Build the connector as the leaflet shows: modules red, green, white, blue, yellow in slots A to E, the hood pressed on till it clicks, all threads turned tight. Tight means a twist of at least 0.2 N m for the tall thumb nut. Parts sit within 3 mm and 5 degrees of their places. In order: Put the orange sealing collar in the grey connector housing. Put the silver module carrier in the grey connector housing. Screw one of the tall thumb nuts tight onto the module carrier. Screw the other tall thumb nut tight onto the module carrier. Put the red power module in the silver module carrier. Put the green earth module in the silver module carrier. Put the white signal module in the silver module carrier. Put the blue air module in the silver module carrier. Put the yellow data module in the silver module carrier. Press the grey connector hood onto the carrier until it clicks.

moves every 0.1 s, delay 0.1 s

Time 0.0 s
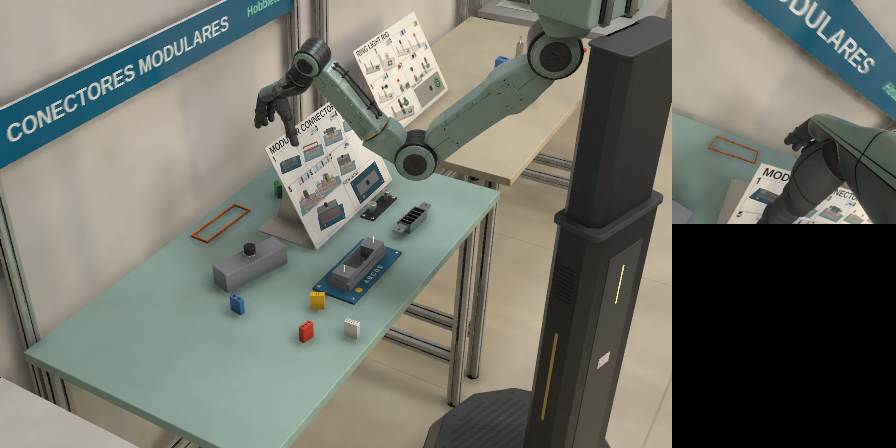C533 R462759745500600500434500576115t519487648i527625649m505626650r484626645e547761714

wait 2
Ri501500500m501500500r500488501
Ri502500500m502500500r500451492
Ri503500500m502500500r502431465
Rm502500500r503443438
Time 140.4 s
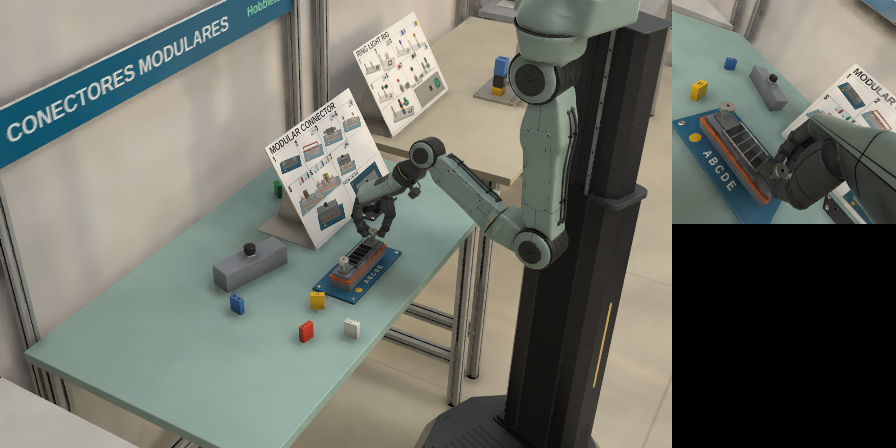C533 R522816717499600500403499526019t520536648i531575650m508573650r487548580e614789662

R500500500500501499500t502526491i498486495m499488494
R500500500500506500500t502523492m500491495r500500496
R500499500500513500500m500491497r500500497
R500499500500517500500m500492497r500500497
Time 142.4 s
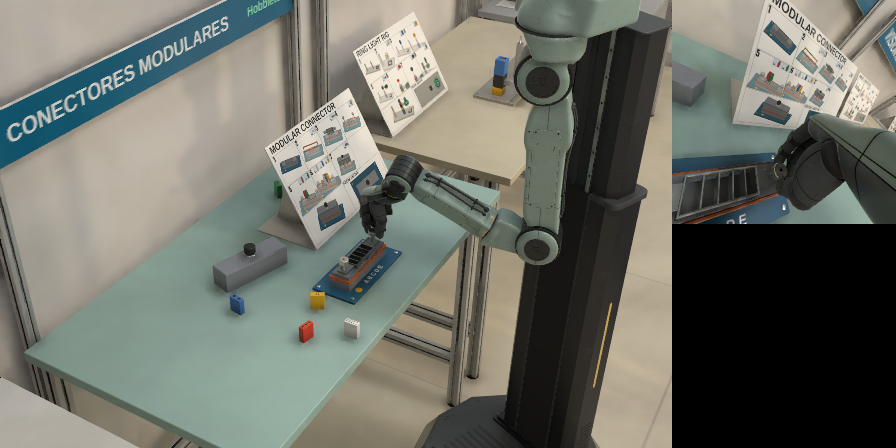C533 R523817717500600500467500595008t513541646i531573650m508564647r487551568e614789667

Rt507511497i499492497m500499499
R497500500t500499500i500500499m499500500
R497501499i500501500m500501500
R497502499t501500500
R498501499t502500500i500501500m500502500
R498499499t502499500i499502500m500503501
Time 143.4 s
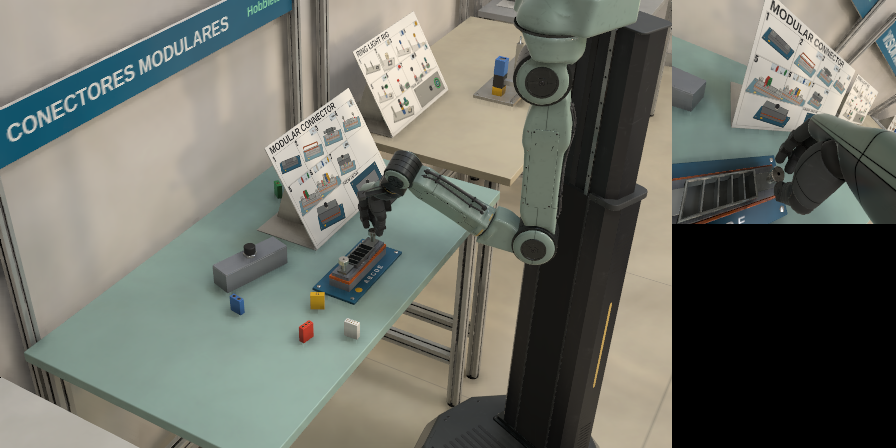C533 R522812717500600500468500595026t514533647i530581650m507576648r487550570e612790667

R500485500t502497501i500503500m500503501r500499506
hold
hold
R500500500
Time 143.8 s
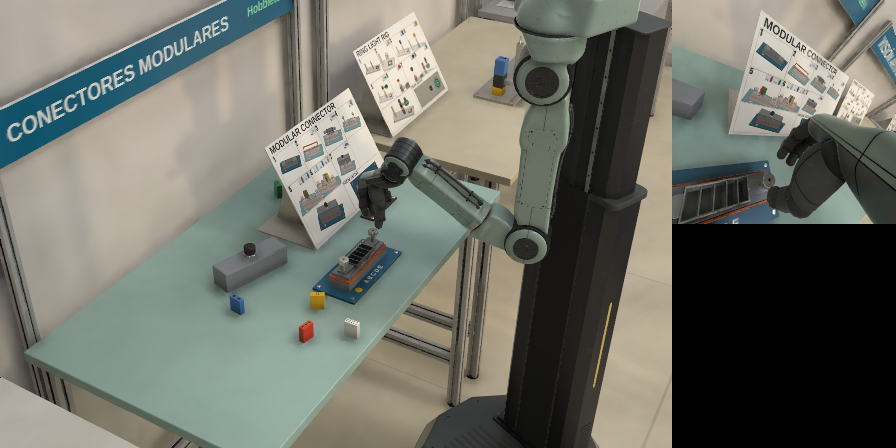C533 R522805717500600500467500595043t519525649i530588650m508587650r487548579e608790668

hold
Rt500497501i500503501m500497499
Rt500487502i497515503m499482488
Rt500475501i494526501m499468466
Rt501472499i494529498m500473453
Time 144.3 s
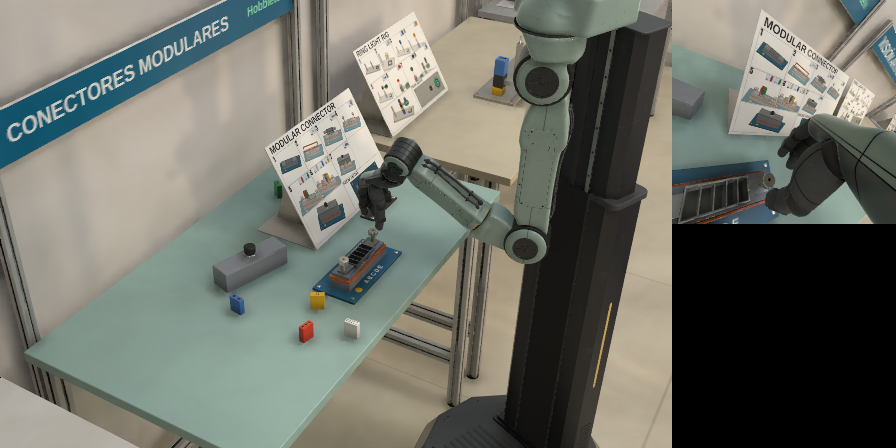C533 R522805717500600500467500594050t519516650i529598652m507573641r487548579e608790669

Rt500475497i493521496m501486461
Ri494511497m501497477
Rm500499490
Rm500500495
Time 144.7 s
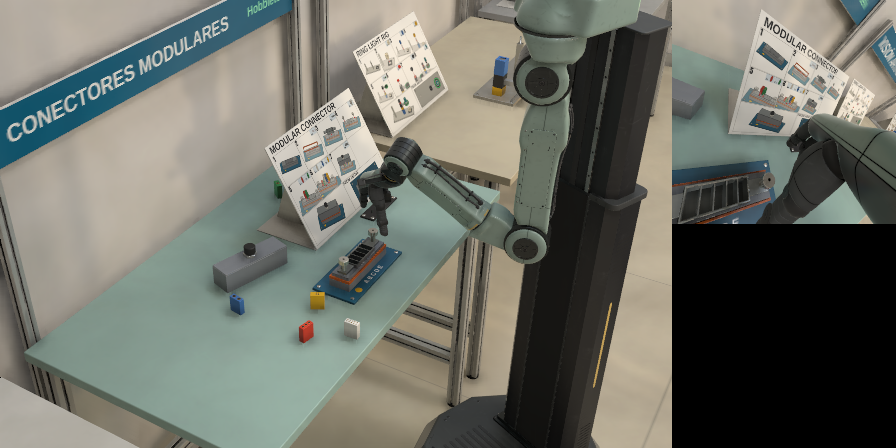C533 R522805717500600500467500594082t519488648i520625648m508552593r487548579e608790669

R500499499t500505501i500499500
R498492496500497501500t500509501i500496501
R496484493501493503500t500511501i500493502
R493484487501489504500t500510500i500491501
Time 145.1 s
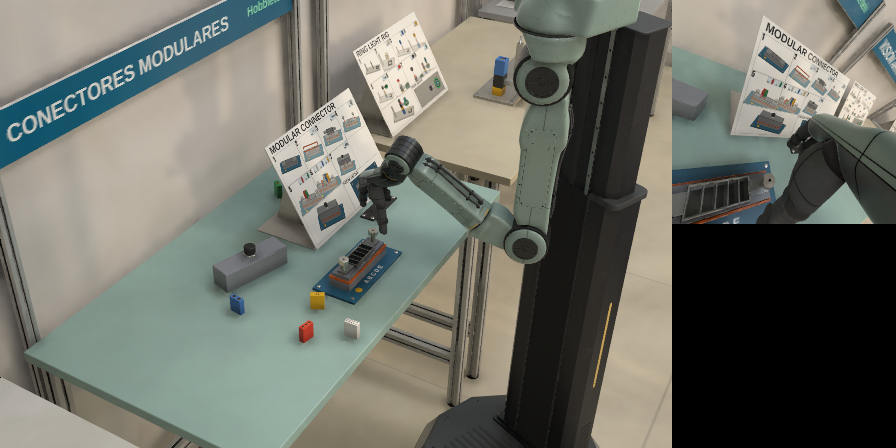C533 R521803716499600500464499593074t519494649i519622649m508552590r487548579e608790669

R490491482501485505500t500510500i500490501
R488497480502483506500t500510500i500490500
R488499479503483507500t500511500i500490500
R488501478503483506500t500511500i500490500
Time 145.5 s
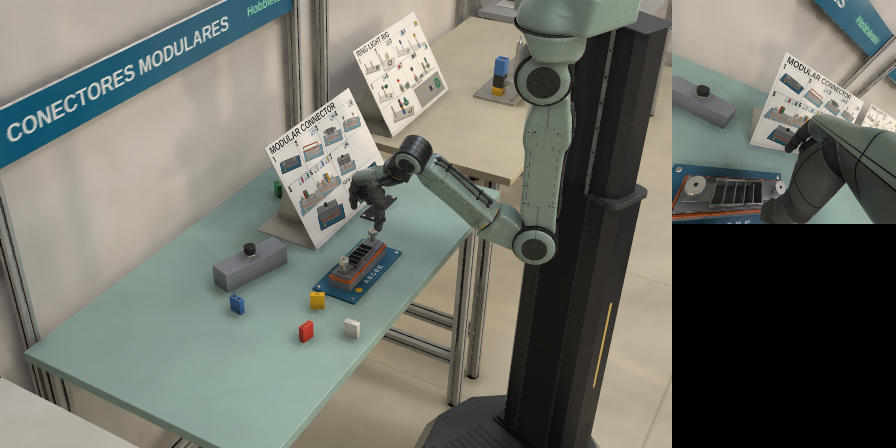C533 R516799708491600502444493583054t520507649i519609650m508552590r487548579e612790668

R487502478502482505500t500509500i500490500
R487502478502482505500t500503500i500490500
R487502477503482505500t500502500i500496500
R486502476503482504500t500498500
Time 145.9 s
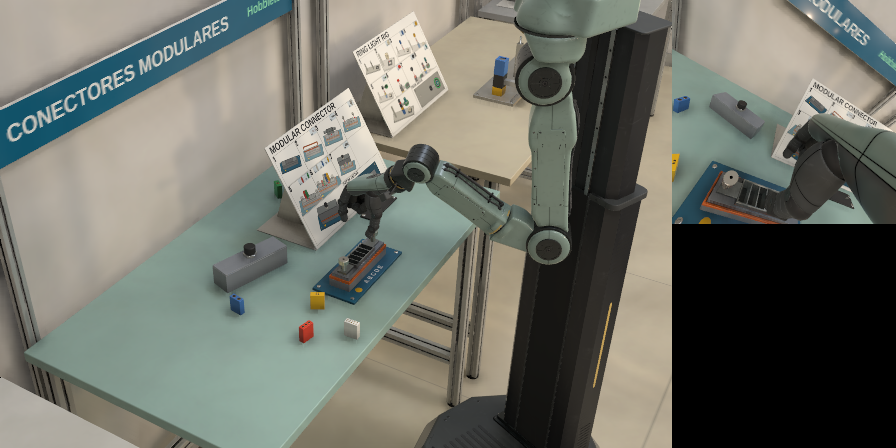C533 R510800698483599503425485564038t520516649i519596650m508552590r487548579e620789667

R486502476503482503500t500505499i500495499m500500499
R486502475503481503500t500499500i500499500
R486503475502481503500t500501500i500498500
R487504475502482502500i500501500
